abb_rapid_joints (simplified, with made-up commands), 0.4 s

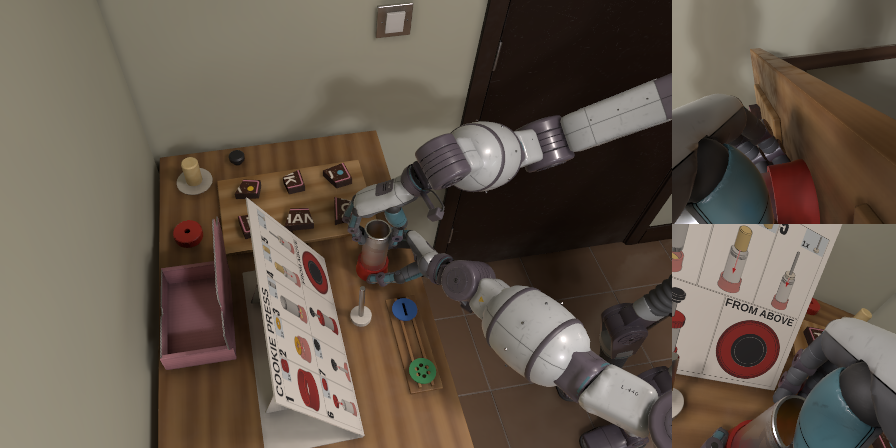R joints 55 21 -27 97 11 -96 45, 805 -186 993, 1 4 -100, 93 -36 -1, 47, tips 22 18 153, 31 83 154, 6 87 155. L joints 79 21 -90 84 27 -15 -30, 796 -185 889, 84 -22 -50, 26 97 0, 63, tips 19 -16 153, 30 -99 155, 6 -99 154. Torso joints 525. Base. Camera 1018 531 2022, -11 -59 -80, -98 18 0
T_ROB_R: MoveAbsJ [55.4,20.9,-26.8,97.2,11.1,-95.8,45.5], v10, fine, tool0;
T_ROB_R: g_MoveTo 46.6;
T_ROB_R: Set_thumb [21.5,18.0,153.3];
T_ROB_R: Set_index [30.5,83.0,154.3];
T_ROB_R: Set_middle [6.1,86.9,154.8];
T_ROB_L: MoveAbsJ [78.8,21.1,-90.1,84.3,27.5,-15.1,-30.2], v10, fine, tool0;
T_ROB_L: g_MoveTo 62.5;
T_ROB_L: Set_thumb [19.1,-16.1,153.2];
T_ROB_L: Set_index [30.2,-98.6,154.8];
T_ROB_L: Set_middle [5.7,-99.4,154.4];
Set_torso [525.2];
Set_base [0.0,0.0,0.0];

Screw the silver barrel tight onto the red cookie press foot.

T_ROB_R: MoveAbsJ [56.7,16.5,-27.4,94.5,0.1,-105.5,58.7], v50, fine, tool0;
T_ROB_R: g_MoveTo 34.0;
T_ROB_R: Set_thumb [21.7,17.9,153.4];
T_ROB_R: Set_index [30.5,83.1,154.3];
T_ROB_L: MoveAbsJ [78.8,21.1,-90.0,84.0,27.5,-15.0,-30.2], v10, fine, tool0;
T_ROB_L: g_MoveTo 47.9;
T_ROB_L: Set_thumb [24.0,-43.0,149.2];
T_ROB_L: Set_index [29.7,-82.5,152.8];
T_ROB_L: Set_middle [6.3,-86.4,151.4];
Set_base [0.1,-0.1,0.0];
